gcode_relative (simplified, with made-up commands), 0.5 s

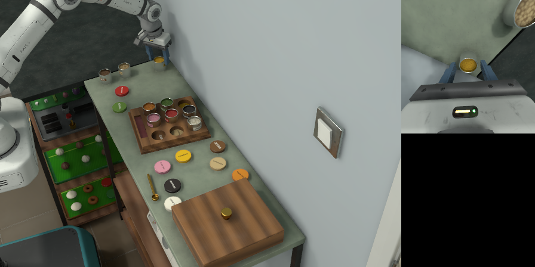R 668 325 46, 9 8 -99, -68 73 -1, 58. Base. Camera 319 -1281 1186, 22 70 -68, 94 -33 -4

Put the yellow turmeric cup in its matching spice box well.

G91 G1 X-0.2 Y-0.3 Z-5.2 A0.0 B0.0 C0.0 S32.3
